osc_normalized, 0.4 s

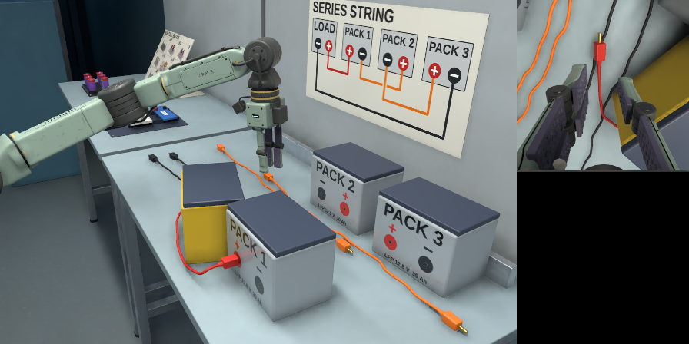R 853 -133 159, 3 -7 -100, -82 -57 2, 30. Base. Camera 469 -1013 577, 34 84 -42, 93 -38 0

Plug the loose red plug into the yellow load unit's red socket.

[0.012, 0.001, -0.286, 0.006, -0.014, -0.009, 0.51, 0.000, 0.000, 0.000]
